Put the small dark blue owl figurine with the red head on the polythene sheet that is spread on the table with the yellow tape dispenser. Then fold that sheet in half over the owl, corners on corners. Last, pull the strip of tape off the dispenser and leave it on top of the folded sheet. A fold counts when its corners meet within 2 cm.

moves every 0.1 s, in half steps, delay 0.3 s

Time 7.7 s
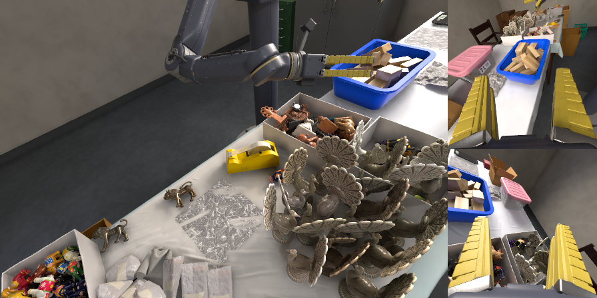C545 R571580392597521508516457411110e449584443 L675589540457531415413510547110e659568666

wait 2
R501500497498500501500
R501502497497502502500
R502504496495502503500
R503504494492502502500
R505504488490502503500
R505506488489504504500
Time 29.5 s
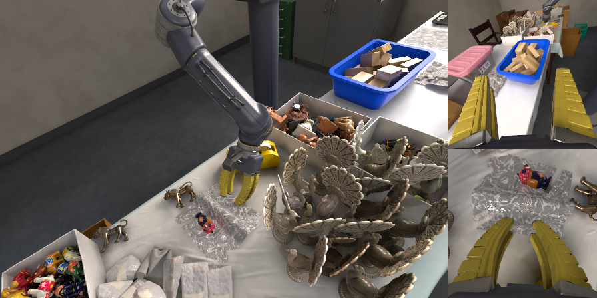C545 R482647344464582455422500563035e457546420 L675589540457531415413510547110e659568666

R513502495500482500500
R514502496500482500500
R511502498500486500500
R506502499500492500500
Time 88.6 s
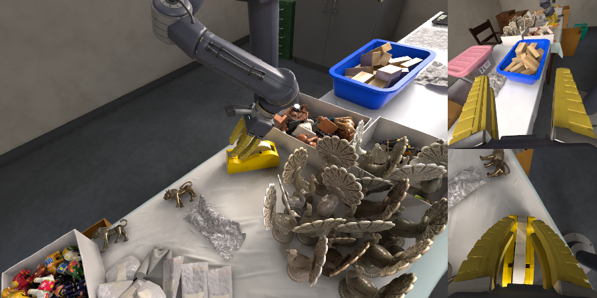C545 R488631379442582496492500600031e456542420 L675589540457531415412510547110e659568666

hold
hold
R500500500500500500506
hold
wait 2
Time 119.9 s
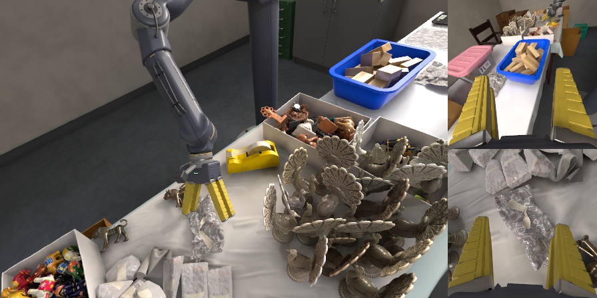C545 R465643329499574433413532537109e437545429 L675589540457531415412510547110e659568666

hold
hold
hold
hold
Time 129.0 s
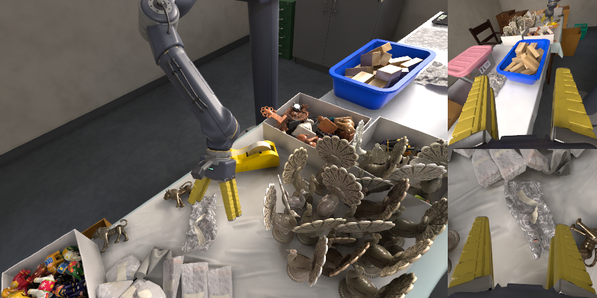C545 R468643332479579443415514551110e446543425 L675589540457531415412510547110e659568666

hold
R503502501500502500500
R506502499500504500500
R511502498499506498500
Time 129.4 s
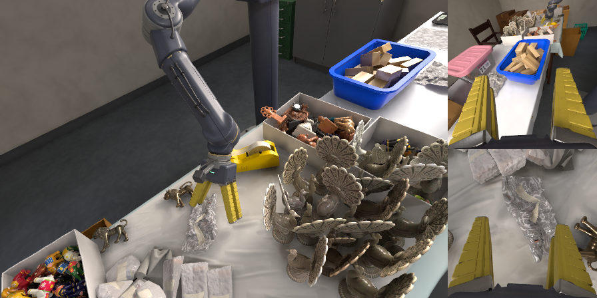C545 R468646332479579443415514551110e447545424 L675589540457531415412510547110e659568666

R513502499499508498500
R514502501499510498500
R516502500499510498500
R515502498500510500500
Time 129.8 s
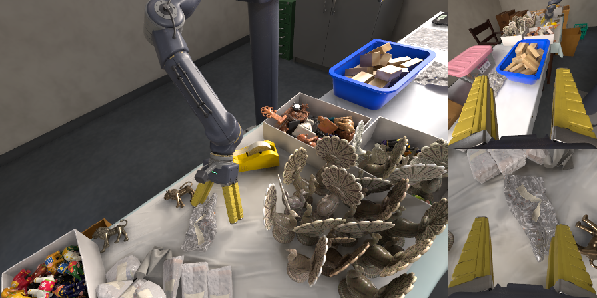C545 R469646332477579443416513553110e449546424 L675589540457531415412510547110e659568666

R513502499500510500500
R512502500499508498500
R509502499
R504502500499504498500
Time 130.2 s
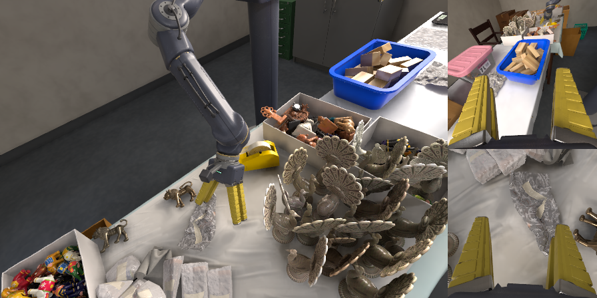C545 R472646332473579445420513558110e452547423 L675589540457531415412510547110e659568666

R503502501
hold
hold
R500500500
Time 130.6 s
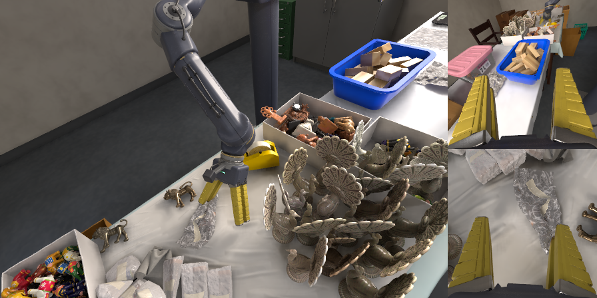C545 R474646332471579446422514561110e454547422 L675589540457531415413510547110e659568666

R500498500
R500494500
R500490500500500500500
R500486500
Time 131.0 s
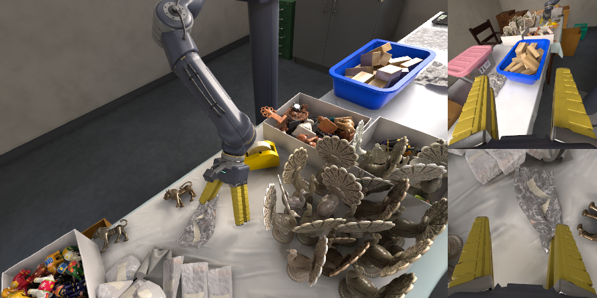C545 R475646332471579446422514562110e454547422 L675589540457531415412510547110e659568666

R498484501
R500476504500498500500
R502470508500496500500
R503462517501490502500
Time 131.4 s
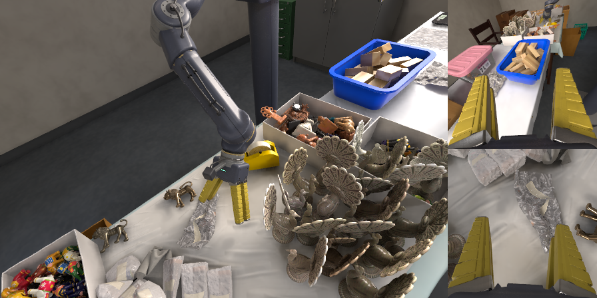C545 R474644332471579446422514562109e453546422 L675589540457531415413510547110e659568666

R497460527502486503490
R486464548502480508500
R477472567504474511483
R473478572505474513500
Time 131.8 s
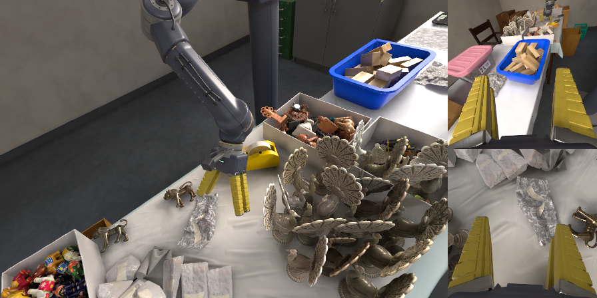C545 R475636335473579445419513557110e448542423 L675589540457531415412510547110e659568666

R473482565505476513481
R481486546505482509500
R487492529503488505500
R496498514
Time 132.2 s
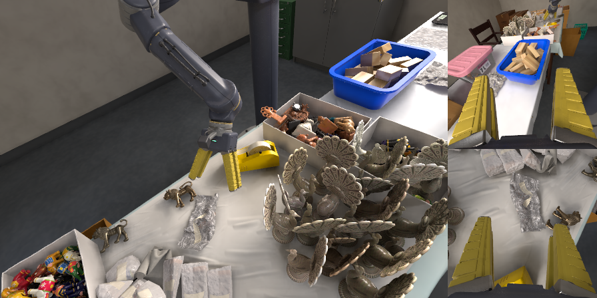C545 R470630349477578442409504542099e434535430 L675589540457531415412510547110e659568666

hold
hold
hold
R503488505500498500500
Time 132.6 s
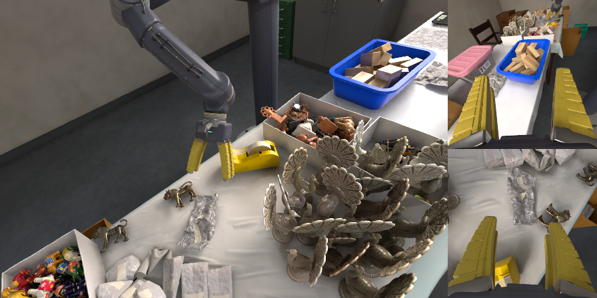C545 R468629354478579442406500535091e427532434 L675589540457531415412510547110e659568666

R505476513500496500509
R506470518
R506470518498496501500
R507470517
R507468517498496501500e487482510
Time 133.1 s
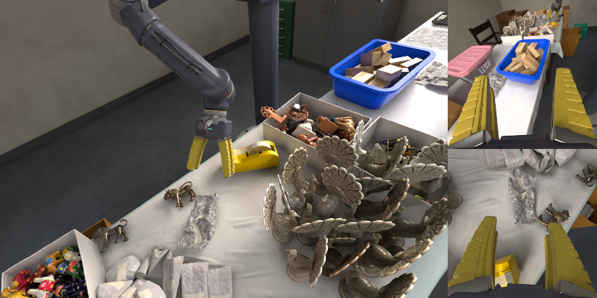C545 R469626355479579442406500534091e426531435 L675589540457531415413510547110e659568666

R507470517500496500507e490476506
R507474517500496500500e493476504
R505480513e497478502
R504482511500498500500e498478501
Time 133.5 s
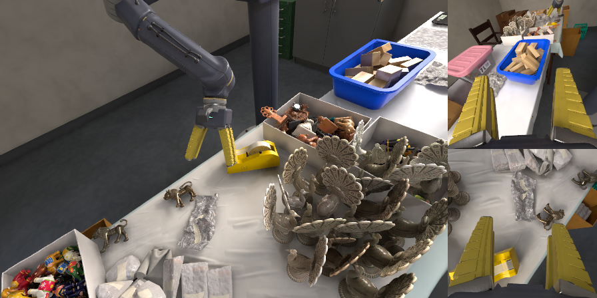C545 R470619359480578440405500531100e422528438 L675589540457531415412510547110e659568666

R504482511500498500500e498478501
R503480510498498501500e497482502
R503480510e494488506
R504480511500498500500e491494508
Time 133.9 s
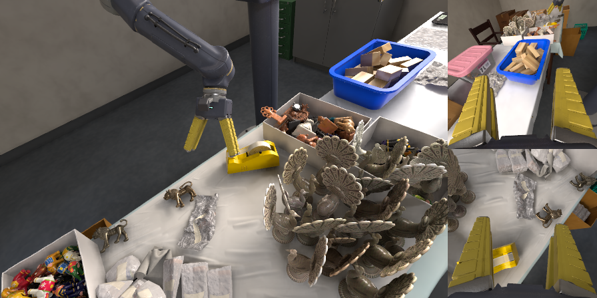C545 R471615362482578440404500529107e421523438 L675589540457531415412510547110e659568666

R506480510503496501503
R506478510
R507476512500498500500
R505482509500498500500
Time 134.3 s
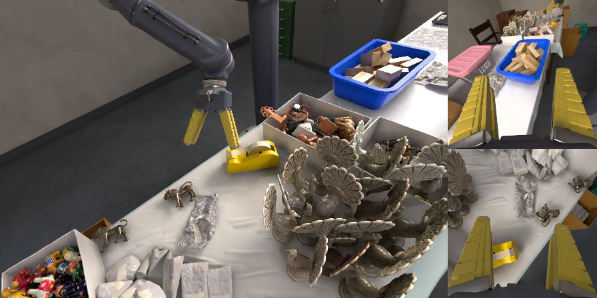C545 R472610365483577439404500527107e419520440 L675589540457531415412510547110e659568666

hold
R500500500
hold
hold
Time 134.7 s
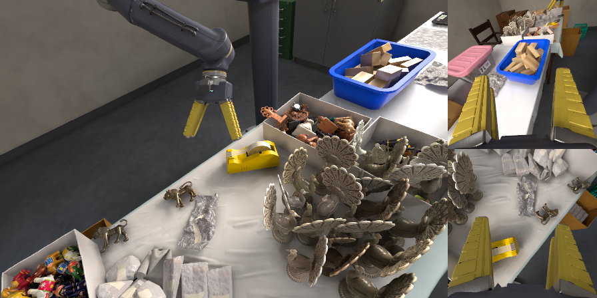C545 R473605367484578439403500525110e416521442 L675589540457531415412510547110e659568666

hold
hold
hold
hold
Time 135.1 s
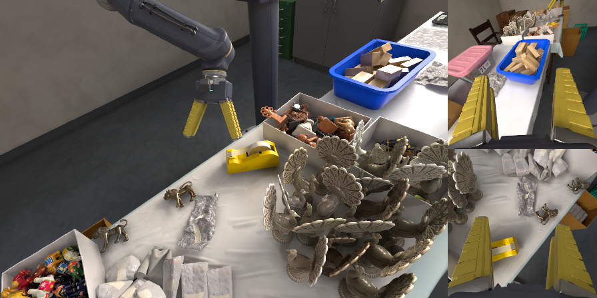C545 R473605367484578439403500525110e416521442 L675589540457531415412510547110e659568666

hold
hold
hold
hold
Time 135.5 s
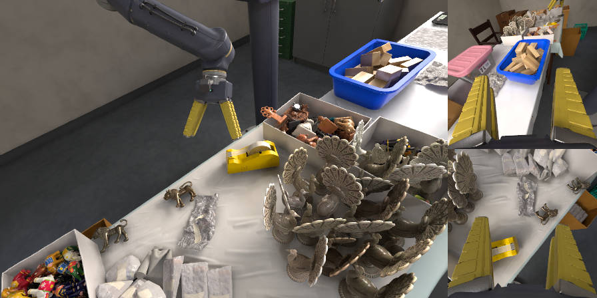C545 R473605367484578439403500525110e416521442 L675589540457531415412510547110e659568666

done
